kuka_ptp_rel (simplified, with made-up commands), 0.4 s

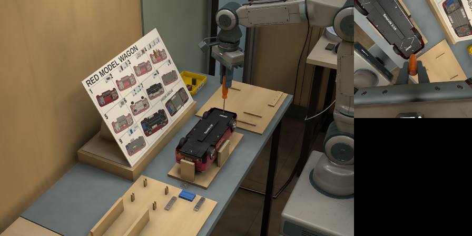R joints -4 1 -4 105 0 74 -58, 454 0 219, 1 0 -100, 85 -53 1, 17. Torso joints 370. Camera -48 1219 983, 40 -72 -57, -88 -48 -2

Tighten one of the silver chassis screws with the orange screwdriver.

PTP_REL {A1 -0.48, A2 0.17, A3 -0.17, A4 -0.15, A5 -0.09, A6 0.08, A7 51.65}
GRIP(0.2)
